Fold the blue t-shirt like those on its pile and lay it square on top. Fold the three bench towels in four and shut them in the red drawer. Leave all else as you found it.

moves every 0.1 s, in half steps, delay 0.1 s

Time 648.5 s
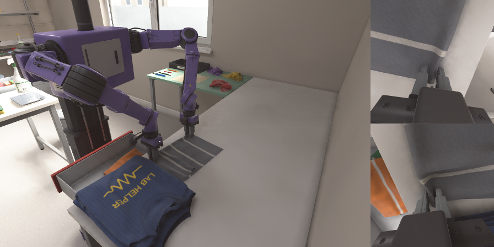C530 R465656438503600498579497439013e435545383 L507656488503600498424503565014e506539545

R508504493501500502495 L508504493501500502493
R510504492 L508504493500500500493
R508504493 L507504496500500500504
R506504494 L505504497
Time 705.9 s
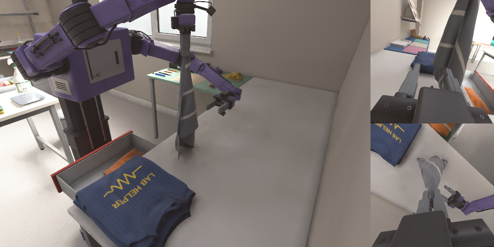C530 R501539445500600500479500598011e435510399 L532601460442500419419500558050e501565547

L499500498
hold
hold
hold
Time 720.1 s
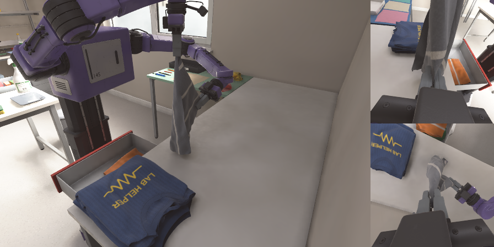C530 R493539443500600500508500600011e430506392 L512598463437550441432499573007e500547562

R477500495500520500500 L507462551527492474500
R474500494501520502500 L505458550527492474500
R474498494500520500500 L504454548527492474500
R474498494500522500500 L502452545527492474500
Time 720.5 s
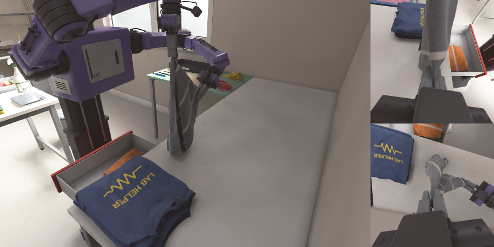C530 R488539442500600500521500598011e426504389 L513590472449568447427499569007e496540571

R475500496500522500500 L501452543528492476500e480474529
R475500496500520500500 L499450539528492476500e480478527
R477498495500520500500 L498452538528494476500
R477498495498518501500 L496450534528494476500
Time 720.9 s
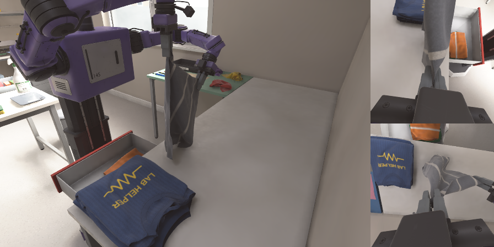C530 R483539441500600500535500594010e422502386 L513581481466585460424500565007e492535576

R477500495499518503500 L495452532530494476500
R476500497501518502500 L494450531530494476500
R477500496500518500500 L496450530530496476500
R477498496500518500500 L495448528530496476500
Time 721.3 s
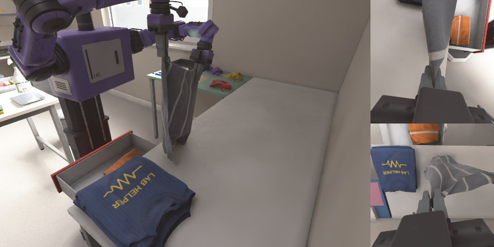C530 R480539441500600500544500590010e419499385 L513573486478594473422500562007e491530577

R477500496500518500500 L495448528530496476500
R478500498500516500500e485496490 L494448526530494479500
R478500498500516500500 L494452522528494480500
R483498498500514500500 L494456519524496482500
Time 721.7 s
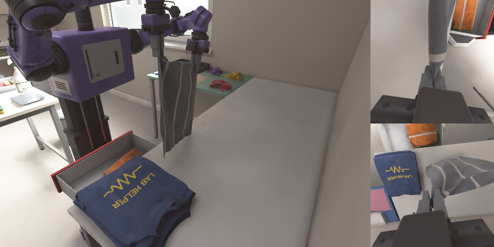C530 R476539440500600500553500585010e416498383 L512564490492599490419500559007e491524574

R486498499500512500500 L496466514519498485500
R490500499 L496474509515498490500
R494500501500504500500 L498486505
hold
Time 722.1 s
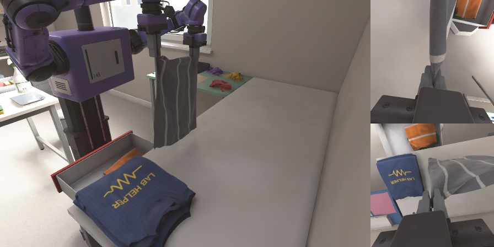C530 R474539440500600500558500582010e414497382 L511558492500600500419500558007e491519572

hold
hold
hold
hold
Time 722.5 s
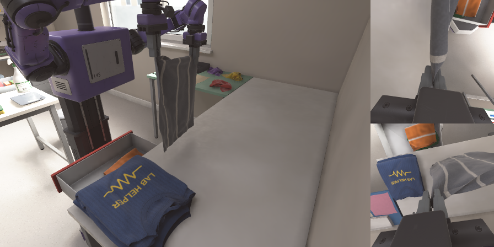C530 R474539440500600500558500581010e414497382 L511558492500600500419500558007e491519572

R499500498
hold
hold
hold
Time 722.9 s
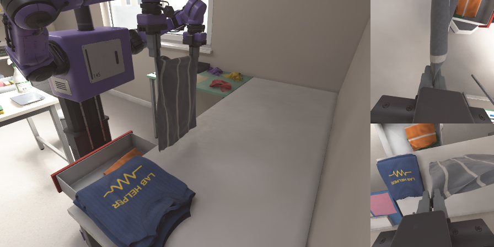C530 R474539440500600500558500581010e414497382 L511558492500600500419500558007e491519572

hold
hold
hold
hold
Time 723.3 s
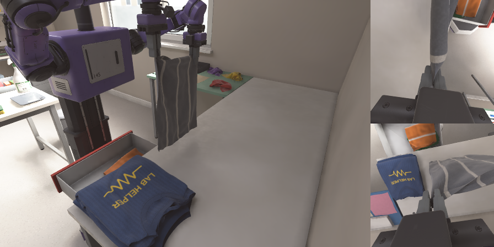C530 R474539440500600500558500581010e414497382 L511558492500600500419500558007e491519572

hold
hold
hold
hold
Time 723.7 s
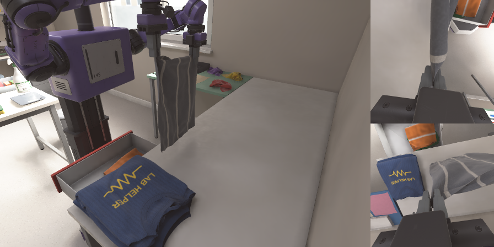C530 R474539440500600500558500581010e414497382 L511558492500600500419500558007e491519572

hold
hold
hold
hold
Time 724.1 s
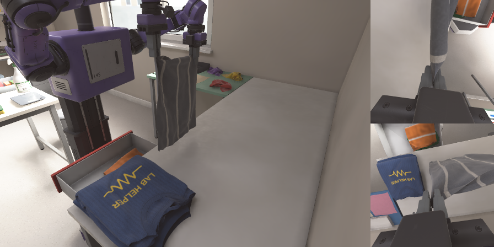C530 R474539440500600500558500581010e414497382 L511558492500600500419500558007e491519572

hold
hold
hold
hold
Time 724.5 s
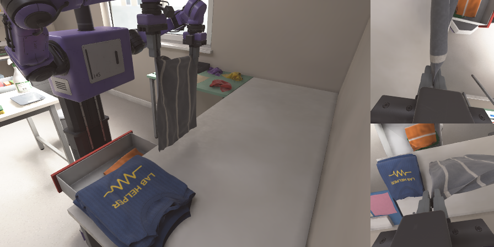C530 R474539440500600500558500581010e414497382 L511558492500600500419500558007e491519572

hold
hold
hold
hold
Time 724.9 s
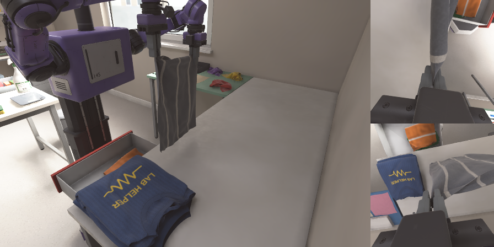C530 R474539440500600500558500581010e414497382 L511558492500600500419500558007e491519572

hold
hold
hold
hold
